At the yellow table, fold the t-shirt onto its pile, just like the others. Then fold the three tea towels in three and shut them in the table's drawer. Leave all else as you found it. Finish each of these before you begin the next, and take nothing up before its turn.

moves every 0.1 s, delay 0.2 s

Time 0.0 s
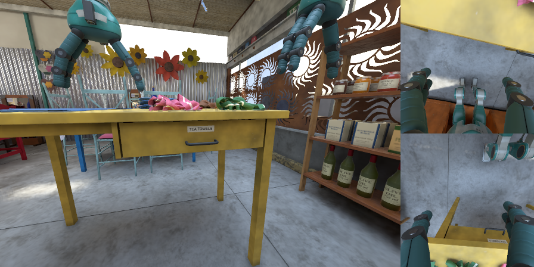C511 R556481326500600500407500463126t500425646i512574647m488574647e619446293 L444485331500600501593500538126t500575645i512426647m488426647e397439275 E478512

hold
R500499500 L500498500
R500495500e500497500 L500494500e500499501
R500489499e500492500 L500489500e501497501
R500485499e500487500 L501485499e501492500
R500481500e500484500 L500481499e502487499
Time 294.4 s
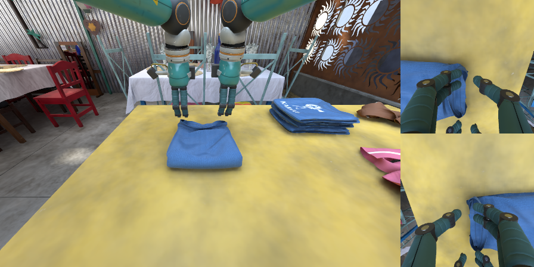C535 R519546353500599514500514401020t500481646i512518647m488518647e566468290 L485546353500599514500486599021t500520646i512482647m488482646e436473290 E500535

R500496499499489499500t500483500i500517500m500517500 L496496487502500496500t500495500i500505500m500505500
R499495499499486498500 L496495482502500495500t500495500i500505500m500505500
R499495498499483498500 L496494479502500495500t500495500i500505500m500505500
R499494498499482498500 L497495479502500495500t500495500i500505500m500505500
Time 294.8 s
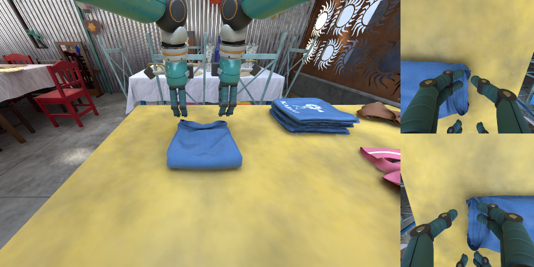C535 R519544352500599513515513402050t500466646i512533647m488533647e566468290 L483544348505598517500483599010t500514646i512487647m488487646e427471289 E500535

R499495497499482498500 L498496479502501494500t500495500i500506500m500505500
R498496497499482498500 L499496480502501494500t500495500i500506500m500505500
R498497497499482498500 L499497481502500495500t500499500i500501500m500501500
R498498497499483498500 L500498482502500495500t500493497i500506498m500505498
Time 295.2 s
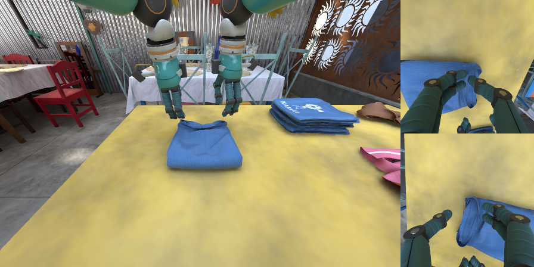C535 R518542351500599511541510410055t500463646i512536647m488536647e566467290 L483542339513597520499480598000t500507646i512494647m488493647e415469286 E500535

R497498496499483498500 L501499482502500494500t500485492i500512494m500512495
R497499496499482498500 L502500483503501494500t500478487i500518490m500518491
R497500496499482499500 L503500484502501496500t500485491i500513493m500512494
R496501496499483499500 L504501484502500497500t500492496i500507497m500506497e492498496
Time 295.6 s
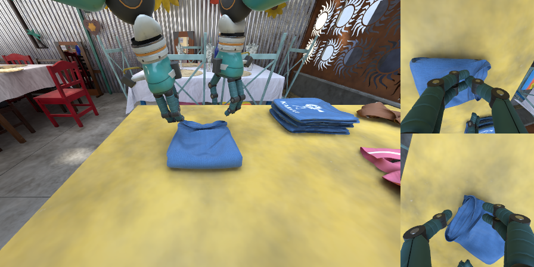C535 R517542349500600509564507424055t500463646i512536647m488536647e565466290 L483541331521595524497476597000t500502643i512498645m488497645e407469283 E500535

R495502495499483499500 L506502485502500496500t500499500i500501500m500501500
R493502494498482499500 L506502486502500496500t500502501i500499501m500498501
R491504493498482499500 L508504486502500496500t500501500
R490504494499482499500 L509504487502500497500
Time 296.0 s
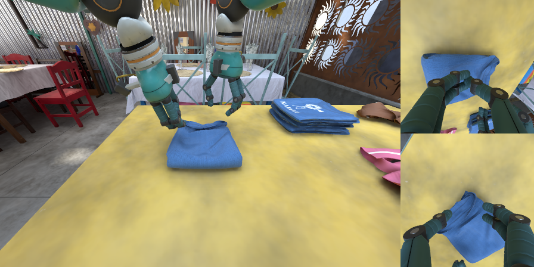C535 R515542347499600506582504443055t500463646i512536647m488536647e564467290 L486542324526593527496473596000t500504644i512496646m488496646e404470281 E500535

R490504493499482499500 L510505487502500497500i500501499
R489505493498483499500 L512505487502501496500
R487506492498483499500 L513506488502501496500m500501500
R487507492499483500500 L513508489502500496500
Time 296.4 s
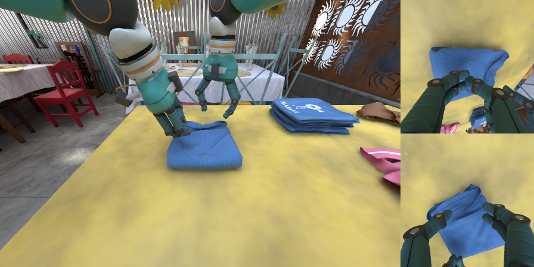C535 R510544344499600503595502467055t500463646i512536647m488536647e561469290 L490544319531590530495470595000t500504644i512496646m488495646e403473281 E500535

R487507492499483500500 L513508490502500497500
R487507492499484499500 L513507491502500497500
R490505494499488499500 L511506494
R493504496499492500500 L508505496501500498500
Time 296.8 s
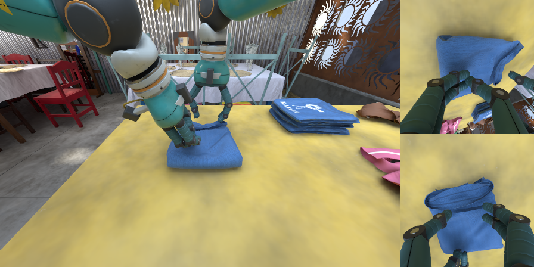C535 R504547341500600501600500492055t500463646i512536647m488536647e557471290 L496547314535588533494467594000t500504644i512496646m488496646e405478281 E500535

R497502498499496500500
Lt500499500
hold
hold
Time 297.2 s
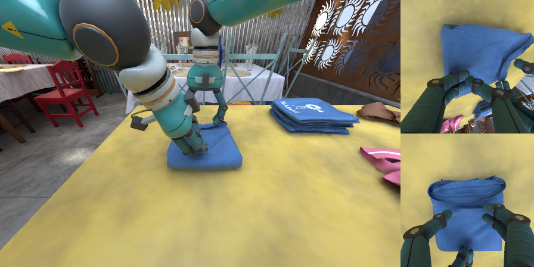C535 R503548339500600500600500500055t500463646i512536647m488536647e555472290 L498548313537587534493466594000t500504644i512496646m488496646e405480281 E500535

R500501499 L500502498e501498501
R500503497 L501504496m500501499
R500505495 L502506494
R500506494 L502509492
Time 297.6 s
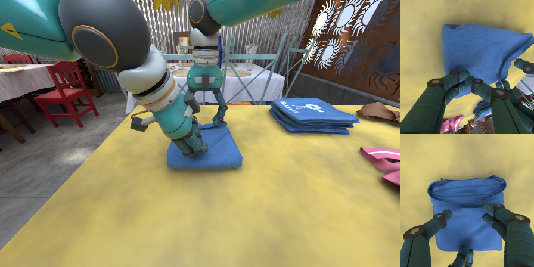C535 R503549339500600500600500500055t500463646i512536647m488536647e556472290 L498549313537587534493466594000t500504644i512496646m488496646e406480281 E500535

R500507494 L502510491
R500506494 L502509491
R500505495 L501507493t500490496i500508497m500507497
R500504496 L500505496t500482490i500515493m500514493
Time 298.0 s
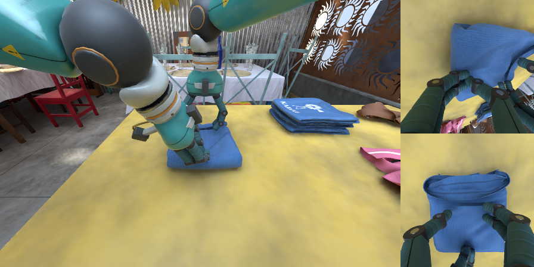C535 R502552336500600500600500500055t500463646i512536647m488536647e557473290 L499553309537587534493466594000t500504644i512496646m488496646e406483281 E500535

L500503498t500479487i500518491m500517491
Lt500480487i500517490m500517491
hold
Li500516491
